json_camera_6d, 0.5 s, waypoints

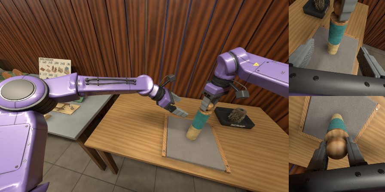R 302 48 460, 0 79 61, -93 23 -30, 40. L 175 50 464, 84 44 31, -2 61 -79, 94. Base. Camera 624, 0 -79 -61
{"right": {"position": [0.302, 0.048, 0.460], "rotation": [0.375, 0.565, -0.735, -0.927, 0.229, -0.297], "gripper": 0.040}, "left": {"position": [0.175, 0.050, 0.464], "rotation": [0.537, -0.663, -0.521, -0.019, 0.608, -0.793], "gripper": 0.094}, "base": [0.000, 0.000, 0.000]}

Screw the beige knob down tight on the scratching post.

{"right": {"position": [0.302, 0.048, 0.460], "rotation": [0.362, 0.568, -0.739, -0.932, 0.220, -0.287], "gripper": 0.089}, "left": {"position": [0.175, 0.050, 0.464], "rotation": [0.537, -0.663, -0.521, -0.019, 0.608, -0.793], "gripper": 0.094}, "base": [0.000, 0.000, 0.000]}
